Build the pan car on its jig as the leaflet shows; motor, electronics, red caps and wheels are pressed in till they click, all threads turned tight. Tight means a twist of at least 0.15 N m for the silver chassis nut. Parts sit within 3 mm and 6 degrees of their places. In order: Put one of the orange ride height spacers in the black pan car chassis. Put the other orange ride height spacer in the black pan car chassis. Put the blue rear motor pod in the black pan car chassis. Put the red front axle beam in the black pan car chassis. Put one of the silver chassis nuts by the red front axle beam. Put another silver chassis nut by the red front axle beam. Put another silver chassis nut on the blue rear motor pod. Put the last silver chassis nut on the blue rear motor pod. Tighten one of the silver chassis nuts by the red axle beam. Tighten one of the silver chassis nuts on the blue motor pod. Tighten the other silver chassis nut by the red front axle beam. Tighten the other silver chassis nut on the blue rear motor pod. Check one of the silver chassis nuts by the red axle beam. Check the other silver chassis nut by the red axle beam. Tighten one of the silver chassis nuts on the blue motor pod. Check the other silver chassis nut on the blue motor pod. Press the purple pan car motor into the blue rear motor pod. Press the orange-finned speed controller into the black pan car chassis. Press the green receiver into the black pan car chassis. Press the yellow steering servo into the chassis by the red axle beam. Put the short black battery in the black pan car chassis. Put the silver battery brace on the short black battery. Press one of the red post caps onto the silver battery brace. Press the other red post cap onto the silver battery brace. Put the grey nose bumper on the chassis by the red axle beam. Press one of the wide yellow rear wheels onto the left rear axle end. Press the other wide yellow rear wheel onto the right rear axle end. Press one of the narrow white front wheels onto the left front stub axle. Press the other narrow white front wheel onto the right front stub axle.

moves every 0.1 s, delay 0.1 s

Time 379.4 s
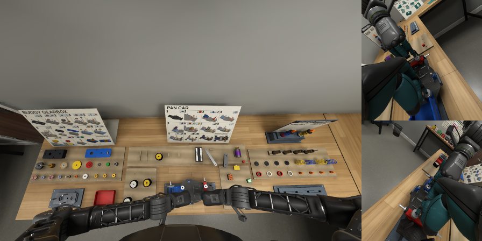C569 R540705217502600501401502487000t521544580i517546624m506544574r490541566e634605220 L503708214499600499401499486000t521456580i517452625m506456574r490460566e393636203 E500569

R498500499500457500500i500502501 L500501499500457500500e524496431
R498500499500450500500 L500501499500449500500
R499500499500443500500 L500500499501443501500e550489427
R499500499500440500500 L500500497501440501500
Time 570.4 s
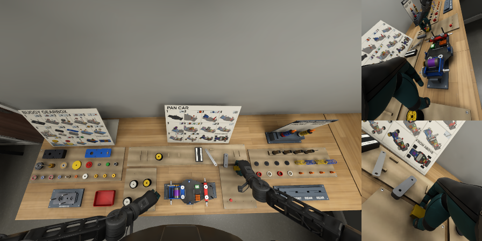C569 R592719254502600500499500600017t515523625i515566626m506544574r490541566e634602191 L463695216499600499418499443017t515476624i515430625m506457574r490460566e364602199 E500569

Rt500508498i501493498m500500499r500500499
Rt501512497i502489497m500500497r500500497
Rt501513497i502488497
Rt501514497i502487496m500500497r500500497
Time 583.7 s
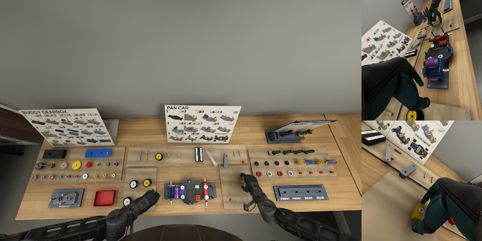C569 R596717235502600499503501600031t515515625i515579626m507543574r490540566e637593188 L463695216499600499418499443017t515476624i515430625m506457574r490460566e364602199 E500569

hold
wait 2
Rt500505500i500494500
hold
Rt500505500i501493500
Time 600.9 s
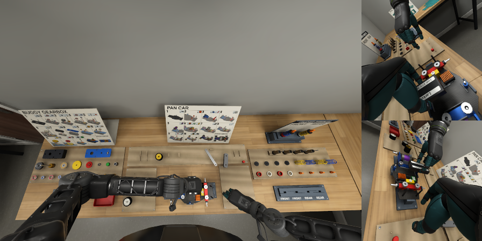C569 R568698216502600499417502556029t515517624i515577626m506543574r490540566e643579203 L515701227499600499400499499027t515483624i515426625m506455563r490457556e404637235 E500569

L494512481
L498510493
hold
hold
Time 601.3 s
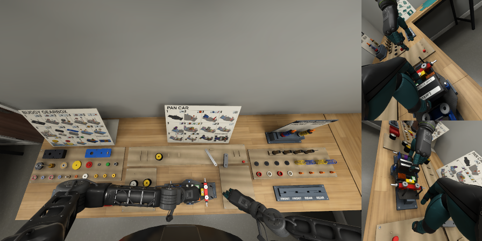C569 R567696217502600499417502556029t515517624i515577626m506543574r490540566e642577204 L512703221499600499400499499027t515483624i515427625m506455563r490457556e401636230 E500569

hold
L500506500500501500500
L500512500501502500500
L500514500
L500512500
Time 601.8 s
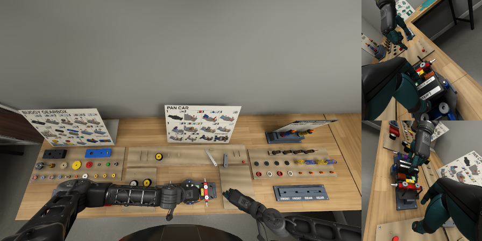C569 R567696217502600499417502556029t515517624i515577626m506543574r490540566e642577204 L512705221499600500400499500027t515483624i515426625m506455563r490457556e401636230 E500569

L499511500
L499510500
L500507500
hold
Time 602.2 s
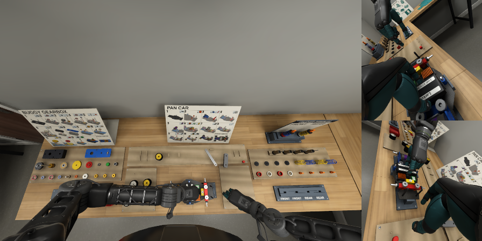C569 R567696217502600499417502556029t515517624i515577626m506543574r490540566e642577204 L512710221499600500400499501027t515483624i515426625m506455563r490457556e402637229 E500569

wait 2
Rt500499500i500501500
Rt500493501i502508501m499501511
Rt500483501i505519501m499512533
Rt500476499i505523499m499542546
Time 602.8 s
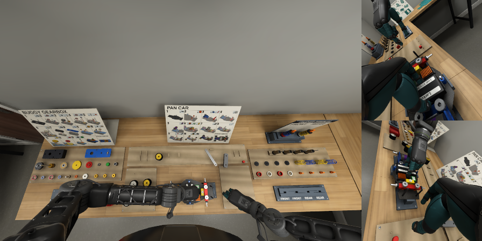C569 R567696217502600499417502556032t515515625i515580626m506543577r490540566e642577204 L512711221499600500400499501027t515483624i515427625m506455563r490457556e402637229 E500569

Rt500479498i503516498m500555537
Ri505510498m501548516
Rm501526502
hold
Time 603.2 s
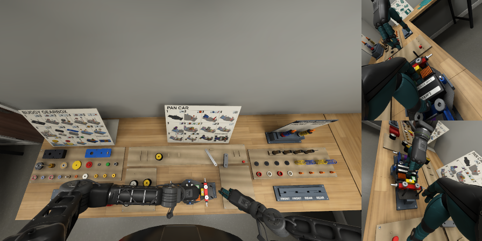C569 R567696217502600499417502556091t515490624i520603625m505589626r490540566e642577204 L512711221499600500400499501027t515483624i515427625m506455563r490457556e402637229 E500569

hold
hold
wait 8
R498502507500508500500t500504501i500498501m500498500 Lt501482496i503517496
R496504516500517500500t500516502i500488501m500488500 L500499500t500492499i501508499
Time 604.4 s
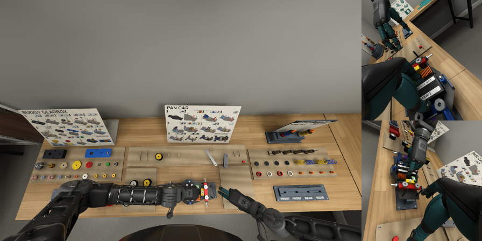C569 R567696217502600499417502556096t515488623i524604625m506606625r490540566e642577204 L512711221499600500400499501027t515483624i515427625m506455563r490457556e402637229 E500569

R493507524500525500500t500515501 L499495500t500501500i500499500
R492508529500531500500t500512500i500491499m500489500 L498489500t500502500i499497500
R491509531500534500500t500509499i500492499m500488500 L498485500t500504500i499496500
R491509532500535500500t500512500i500490500m500488500 L498482500500499500500t500506500i500493500m500501504r500501503
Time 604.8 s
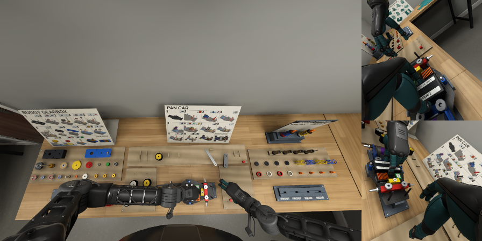C569 R564698226501600499440502580074t515504625i524591626m506594625r490540566e641585198 L512709221499600500400499501030t515485624i515424625m506455563r490457556e401637229 E500569

R491510532500535500500t500506500i500488500m500488500 L491478499500495500500t500504500m500500506r500501505
R491510532500534499500t500504500i500495500m500495500e475546479 L480476497500490500500m500500506r500501505
R490509532500534499500t500503500i500496500m500496500e470548481 L461482494500482500500i500499500m500500506r500501506
R490509533501535499500e463550482 L446489493500474500500m500501505r500501505
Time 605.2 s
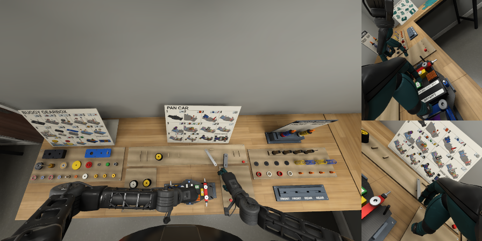C569 R561703239501600499487501599051t515513624i524579625m506580626r490540566e633603188 L507700220499600500400499494037t515489624i515418625m506456568r490459560e396634226 E500569

R490510531500535500500i500497500m500497500 L439494491500471500500t500499500m500500504r500501504
R490509532500535500500t500499500i500499500m500499500 L442495491500472500500m500500502e458460456
R492509533500535499500t500501500 L454496494501477500500e470465470
R491509533500534499500 L467496496501484500500
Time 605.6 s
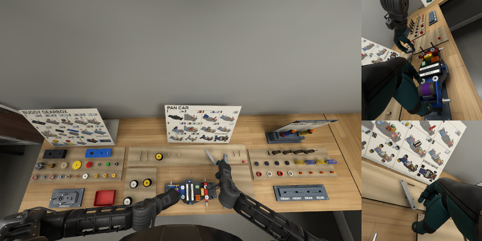C569 R557707253501600499538500593047t515516625i524577626m506577626r490540566e615623182 L485696217499600499410499456037t515489624i515417625m506456574r490460565e376621207 E500569

R491509532501533499500t500501500 L483498498501492500500
R492508529501530499500 L495500499500497500500
R494506522500524500500
R496504516500517500500e472514513
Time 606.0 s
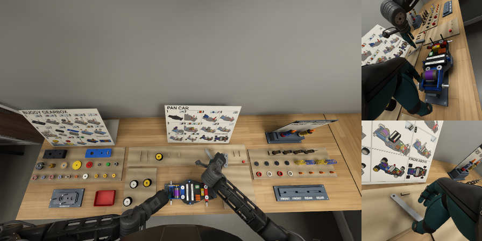C569 R553713265502600500576499565046t515516625i524577626m506577626r490540566e592641183 L476697215500600500418499443036t515489624i515417625m506456574r490460566e372615200 E500569

R498502508500509500500e487507509
R499501503 L500500500
hold
hold
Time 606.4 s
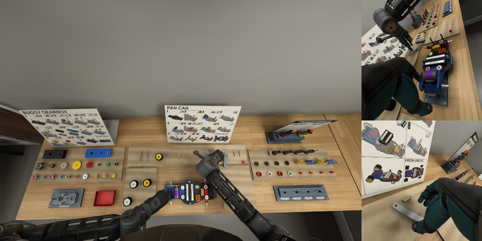C569 R552714270501600500586499551046t515516625i524577626m506577626r490540566e585645187 L477697215499600500418499443036t515489624i515417625m506456574r490460566e372616200 E500569

R500506502496501496500t500505500i500495500m500495500
R499513503492502493500
R498518503493502495500t500505500i500494500m500495500
R499518500496501498500t500504500i500494500m500495500
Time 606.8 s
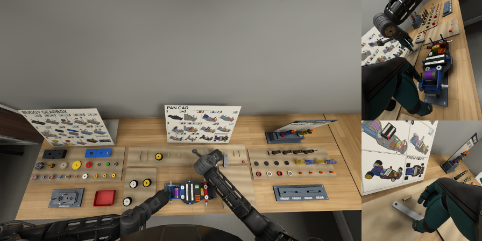C569 R552715271506600494587497550039t515520625i524573626m506574626r490540566e580645191 L476695216499600500418499443036t515489624i515417625m506456574r490460566e371614202 E500569

R501512499t500504500i500494500m500495500
Rt500505500i500494500m500494500
Rt500505500i500494500m500494500
Rt500505500i500494500m500494500
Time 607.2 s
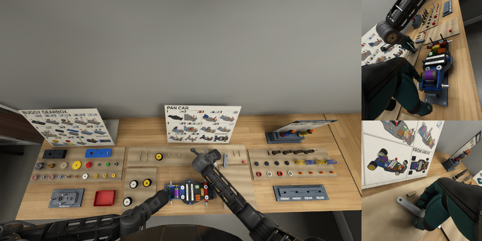C569 R553721270508599491587498549028t515524625i524566626m506567626r490540566e579648192 L477697215499600500418499443036t515489624i515417625m506456574r490460566e372615200 E500569

Rt500505500i500494500m501494500
Rt500505500i500494500m501494500
Rt500505500i500494500m500494500
Rt500501500i500499500m500494500
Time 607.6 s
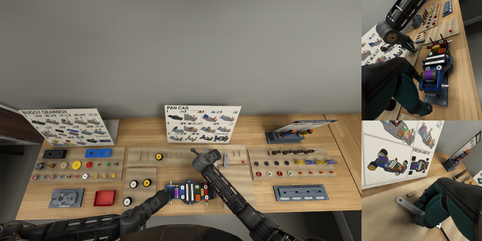C569 R553721270508599491587498549015t515530625i524559626m507560626r490540566e579648192 L477697215499600500418499443036t515489624i515417625m506456574r490460566e372615200 E500569

Rt500507498i499496498m499497498
Rt501515495i498493497m499495496r500500497
Rt502520493i498491496m499493495
Rr500500497
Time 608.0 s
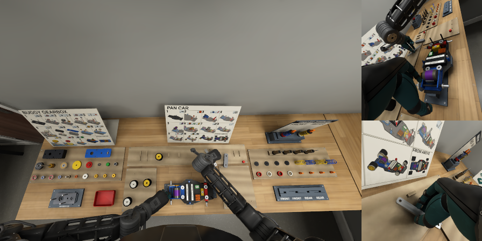C569 R553721270508599491587498549013t515530625i524557626m506558626r490540565e579648192 L477697215499600500418499443036t515489624i515417625m506456574r490460566e372615200 E500569

Rr500500497
hold
Rr500500497
hold
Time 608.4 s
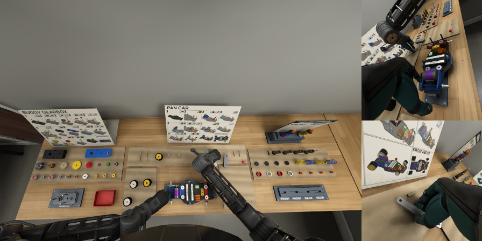C569 R553721270508599491587498549011t515532624i524558625m506558625r490540560e579648192 L477697215499600500418499443036t515489624i515417625m506456574r490460566e372615200 E500569

Rr500501497
R500498499
R498489497500496500500
R496481494500491500500t502517495r500501499
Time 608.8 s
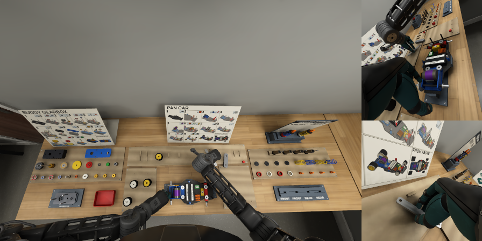C569 R552721270508599491587498550011t515532624i524558625m506558625r490541557e579648192 L476697215499600500418499443036t515489624i515417625m506456574r490460566e372615200 E500569

R491480487500481500500
R486482481501472501500e534487488
R484484478501467501500e540484490
R484484478501466501500e540482493
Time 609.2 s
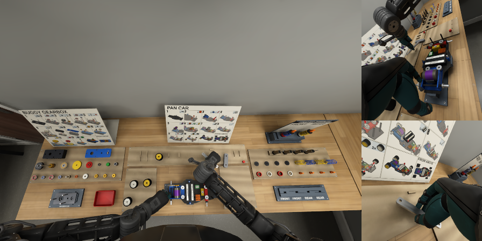C569 R548713264510599494567498574011t515532624i524557625m506558625r490542557e588644188 L476697215499600499418499443036t515489624i515417625m506456574r490460566e372615200 E500569

R483485477500466502500e538481496
R483487477500466502500e537479500
R484491477500466502500e534479504
R484494477500466502500e531480507
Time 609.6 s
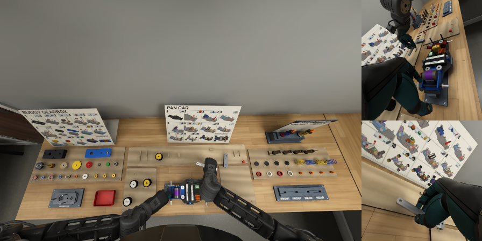C569 R540705256510599498523499597011t515532624i524557625m506558625r490542557e603634187 L476695216499600499418499443036t515489624i515417625m506456574r490460566e371614202 E500569

R484497478500466502500e528481510
R484498478499466502500
R484499478499466501500
R484500478499466501500
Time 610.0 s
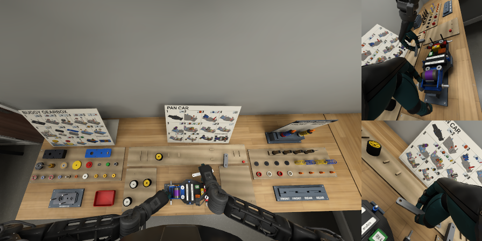C569 R534706245508600501473501596011t515532624i524557625m506558625r490542557e616628190 L477697215499600500418499443036t515489624i515417625m506456574r490460566e372615200 E500569

R483500478499466502500
R483500479498466502500
R484500479498466501500
R484500479498466501500
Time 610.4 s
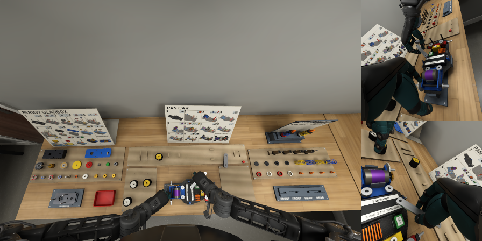C569 R526704237506600502431503572011t515532624i524557625m506558625r490542557e621622197 L476695216499600500418499443036t515489624i515417625m506456574r490460566e371614202 E500569

R484500478498465501500
R483500479498466501500
R484501480498468501500e496501538
R485502481498470501500
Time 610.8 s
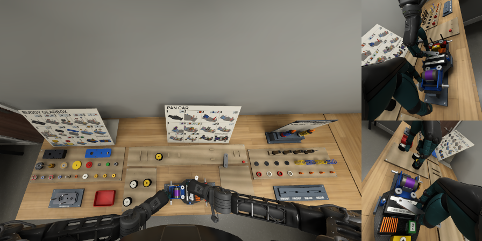C569 R521706227504600501405503531011t515532624i524557625m506558625r490542557e624622208 L477697215499600500418499443036t515489624i515417625m506456574r490460566e372615200 E500569

R488503486499476501500
R492504490499483500500t501518494m500493497r500501499
R496503494499491500500
R498501498499496500500
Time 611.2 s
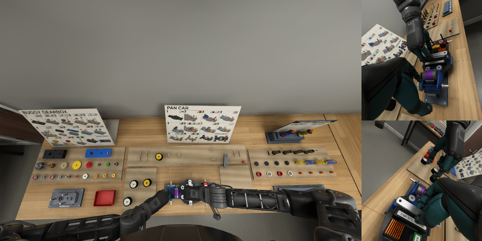C569 R516707221503600501400503500011t515532624i524557625m506558625r490543556e621624221 L477697215499600500418499443036t515489624i515417625m506456574r490460566e372616200 E500569

hold
hold
R500502500500504504500
R501504500499506507500
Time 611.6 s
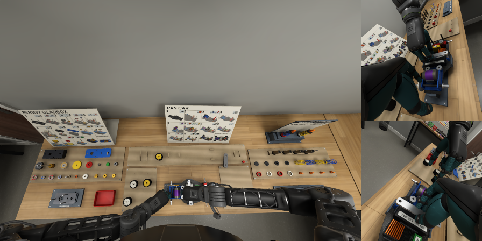C569 R516708221502600500400502499011t514532624i524557625m506558625r490543556e620624222 L477697215499600500418499443036t515489624i515417625m506456574r490460566e372616200 E500569

R502504499499504505500
hold
R499504500
R499507500
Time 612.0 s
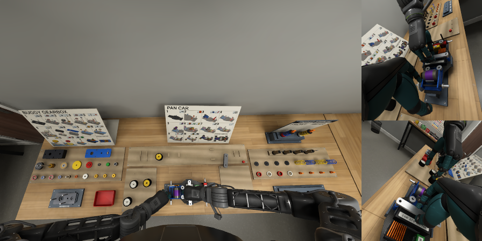C569 R516709221496600500400496504011t514532624i524557625m506558625r490543556e622623219 L476697215499600500418499443036t515489624i515417625m506456574r490460566e372616200 E500569

R500506500
hold
hold
hold
